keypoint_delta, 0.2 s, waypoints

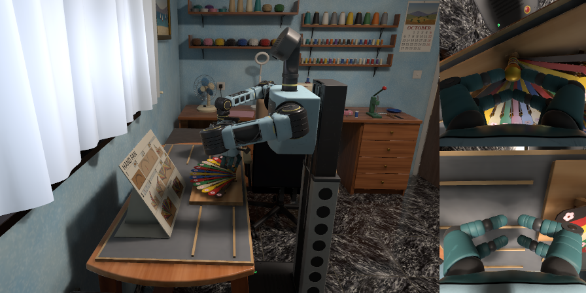R 20 550 1631, 0 100 0, -3 0 -100, 13, tips 19 -15 109, 19 14 109, -19 15 109, -19 -15 109. L 55 584 1354, 0 100 0, -44 1 -90, 18, tips 19 17 108, 19 -17 108, -19 -6 108, -19 6 108. Base. Camera 662, 0 32 95, 100 -1 0

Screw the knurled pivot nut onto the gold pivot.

R500500500500500505500500496t500500500i500500500m500500500r500501500 L508500510495501523504501474t500497498i500503499m500502498r500497498 B500500500
